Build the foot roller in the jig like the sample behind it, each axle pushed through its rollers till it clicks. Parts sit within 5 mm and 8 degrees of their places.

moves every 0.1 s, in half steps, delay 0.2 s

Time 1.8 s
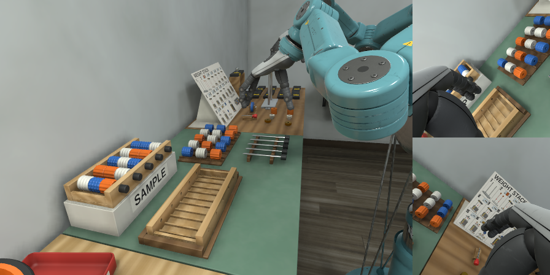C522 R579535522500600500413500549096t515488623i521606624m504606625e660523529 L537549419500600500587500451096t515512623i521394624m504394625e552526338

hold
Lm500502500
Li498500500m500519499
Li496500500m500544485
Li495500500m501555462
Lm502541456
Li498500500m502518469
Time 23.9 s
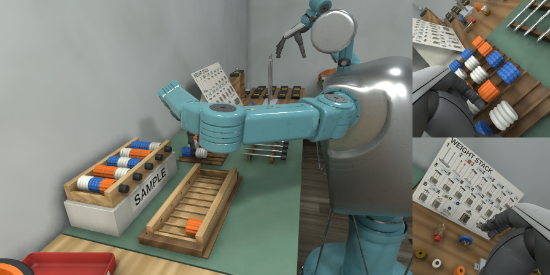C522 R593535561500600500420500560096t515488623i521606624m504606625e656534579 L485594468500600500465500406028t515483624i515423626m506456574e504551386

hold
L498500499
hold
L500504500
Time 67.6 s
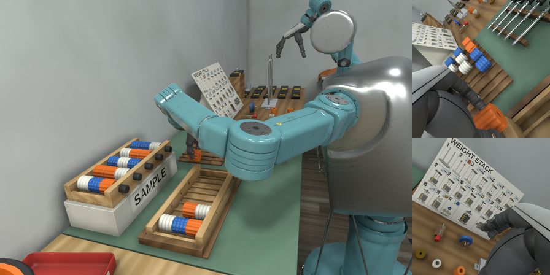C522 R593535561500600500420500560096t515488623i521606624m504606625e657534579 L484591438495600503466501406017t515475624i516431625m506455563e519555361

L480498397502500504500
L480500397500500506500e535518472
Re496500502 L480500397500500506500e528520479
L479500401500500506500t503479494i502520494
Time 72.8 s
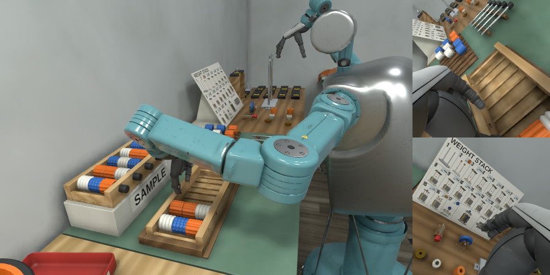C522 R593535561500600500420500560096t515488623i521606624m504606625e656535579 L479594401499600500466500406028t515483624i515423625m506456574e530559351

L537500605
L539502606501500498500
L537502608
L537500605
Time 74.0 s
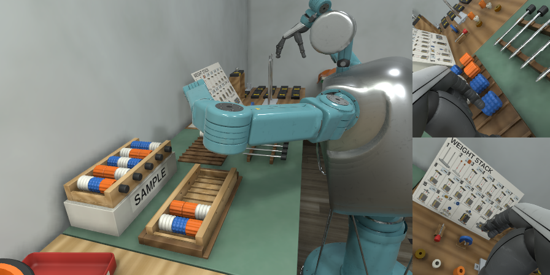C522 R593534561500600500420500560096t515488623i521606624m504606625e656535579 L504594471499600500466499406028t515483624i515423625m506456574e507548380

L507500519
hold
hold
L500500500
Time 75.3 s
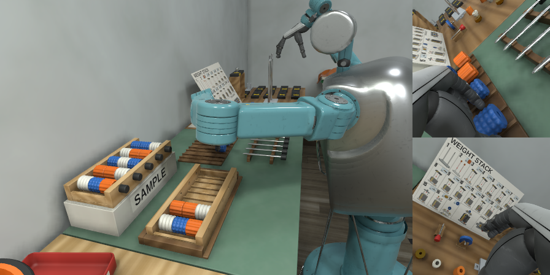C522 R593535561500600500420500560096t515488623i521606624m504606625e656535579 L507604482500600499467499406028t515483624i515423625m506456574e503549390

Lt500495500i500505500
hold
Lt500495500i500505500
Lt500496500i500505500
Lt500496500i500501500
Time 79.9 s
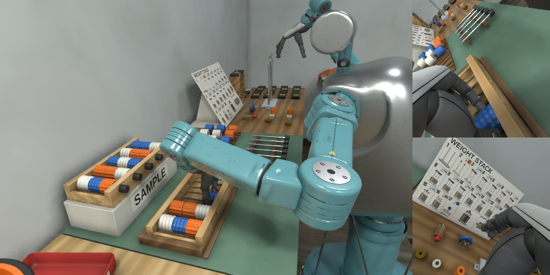C522 R593535561500600500420500560096t515488623i521606624m504606625e656535579 L496603399500600499466499406017t516475624i516430625m506455562e544567343

L501500498
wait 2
Lt501490498i501510498
Lt501500500i500501500
Lt500501500i500499500
Lt500502500i500499500
Lt500502500i500499500
Lt500503500i500498500
L500502500t500506500i500494500m500501504
Lm500501506
Li500497500m500499507
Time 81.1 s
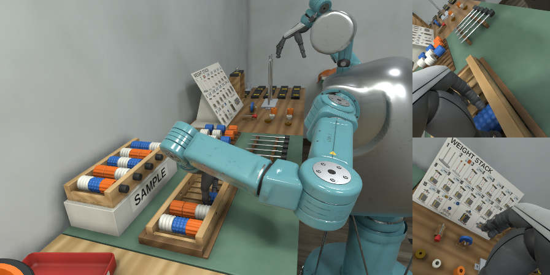C522 R593535561500600500420500560096t515488623i521606624m504606625e656535579 L496604398500600499466499406023t516479624i515427625m506455563e544567343

Lt499501500m500500506
L500488500i500501500m500500505
L500466500m500501504
L500454518
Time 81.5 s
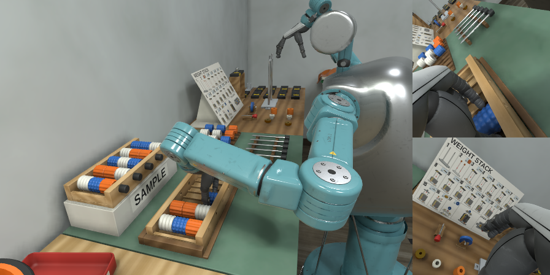C522 R593535561500600500420500560096t515488623i521606624m504606625e656535579 L496604398500600499466499406029t515483624i515422625m506456571e544567343

L503454549
L504468579
L502486596
L503498605
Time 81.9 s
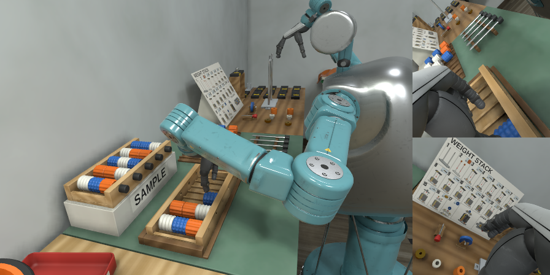C522 R593535561500600500420500560096t515488623i521606624m504606625e656535579 L497594406500600499466499406028t515483624i515423625m506457574e541565344

L503502608
L503500608
L503500608
L503502608
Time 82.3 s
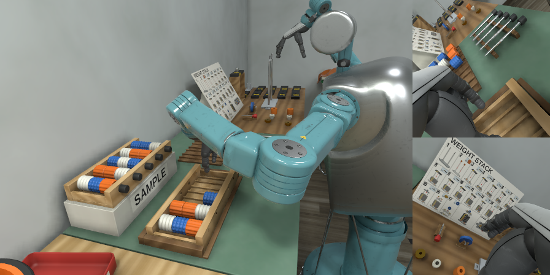C522 R593535561500600500420500560096t515488623i521606624m504606625e656535579 L497594425500600499466499406028t515483624i515423625m506457574e529560351

L503502608e443470561
L503500608e447466568
L503500608e450466578
L503502608
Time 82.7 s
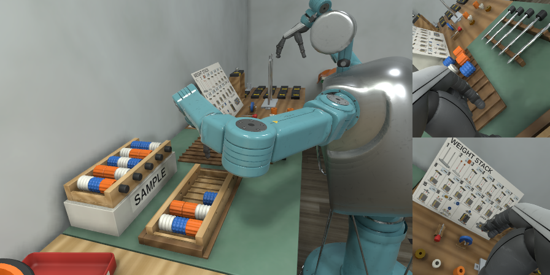C522 R593535561500600500420500560096t515488623i521606624m504606625e656535579 L498594451501600499466499406028t515483624i515423625m506457574e516554364

L500500608
L500500608
L503500608503498503500
L503502602e480484588
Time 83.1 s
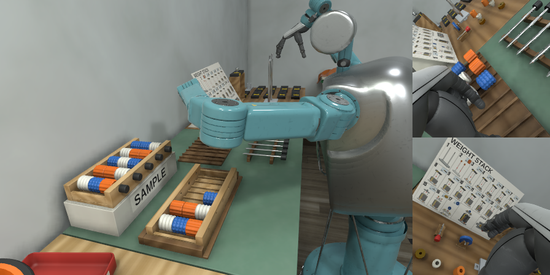C522 R593535561500600500420500560096t515488623i521606624m504606625e656535579 L499594475501600499466499406028t515483624i515423625m506457574e506547382

L502500591e487486583
L500500574e492494572
L502500554e497494550
L501500530
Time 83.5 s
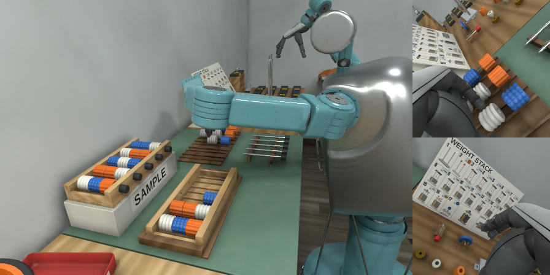C522 R593535561500600500420500560096t515488623i521606624m504606625e656535579 L499594496500600499466499406028t515483624i515423625m506457574e501544402

L501498511
hold
hold
L498522499
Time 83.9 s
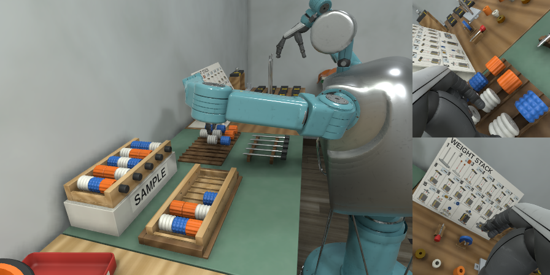C522 R593535561500600500420500560096t515488623i521606624m504606625e656535579 L500594502500600500466500406028t515483624i515423625m506457574e501543410

L498542499
L498548499
L498542499
L500524500
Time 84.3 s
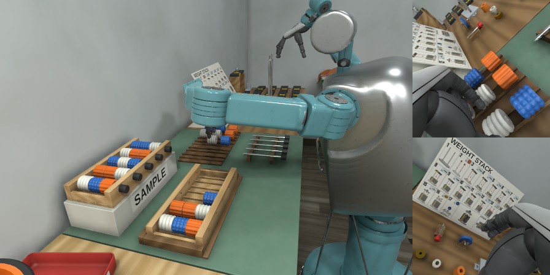C522 R593535561500600500420500560096t515488623i521606624m504606625e656535579 L500599501500600500466500406028t515483624i515423625m506457574e500546410

L500508500
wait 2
Lt500497500i500503500
Lt500495500i500505500
Lt500495500i500505500
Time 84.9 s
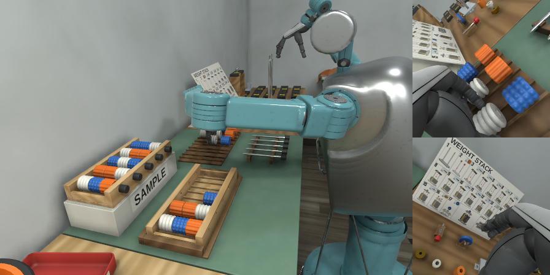C522 R593535561500600500420500560096t515488623i521606624m504606625e656535579 L499604501500600500466500406028t515483624i515423625m506457574e500548410

Lt500496500i500505500
Lt500496500i500501500
Lt500496500
Lt500496500
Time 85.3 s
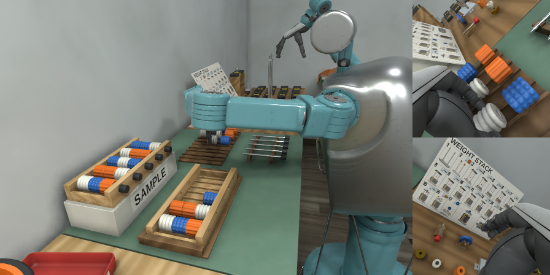C522 R593535561500600500420500560096t515488623i521606624m504606625e656535579 L499604501500600500466500406021t515478624i515428626m507457574e500548410

Li500505499
Lt501490497i502514497m500500498
Lt501483495i502521495m500500497
L500496500t502480494i503522494m500500497
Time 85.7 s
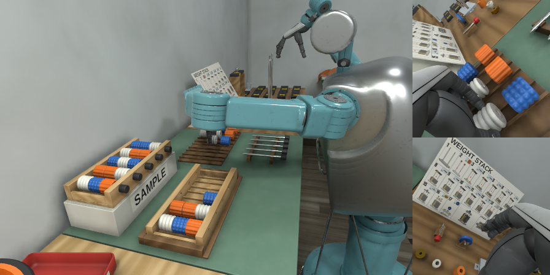C522 R593535561500600500420500560096t515488623i521606624m504606625e656535579 L499604501500600500466500406018t515476625i515428625m507457574e500548410

L500472500m500500497
L500448494t502480494m500500497
L496440468m500500497e506474468
L492450435m500500497e509478440
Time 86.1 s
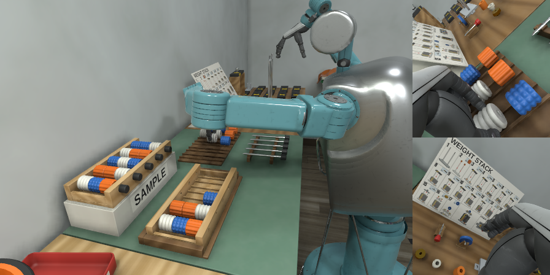C522 R593535561500600500420500560096t515488623i521606624m504606625e656535579 L499600501500600500466500406016t515475624i516430625m507456570e500548410

L488470409e513498414
L487490392m500500497e519510401
L485500388500502497500
L487502389
